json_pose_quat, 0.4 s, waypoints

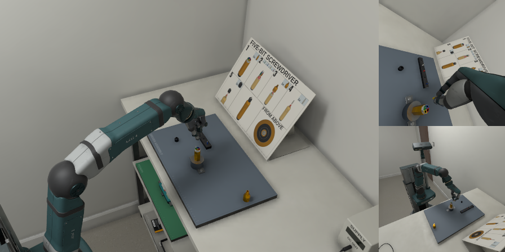R 601 78 145, 9 -19 -98, 92 40 1, 0, tips 15 39 125, 16 55 126, 7 44 70. Camera 4 -702 1068, 43 60 -67, 82 -57 1
{"arm": {"position": [0.601, 0.078, 0.145], "rotation": [0.093, 0.545, 0.831, -0.054], "gripper": 0.000, "thumb": [0.015, 0.039, 0.125], "index": [0.016, 0.055, 0.126], "middle": [0.007, 0.044, 0.070]}}

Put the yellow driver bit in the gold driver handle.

{"arm": {"position": [0.581, 0.060, 0.144], "rotation": [0.087, 0.556, 0.825, -0.060], "thumb": [0.015, 0.043, 0.124], "index": [0.016, 0.052, 0.125], "middle": [0.006, 0.044, 0.071]}}
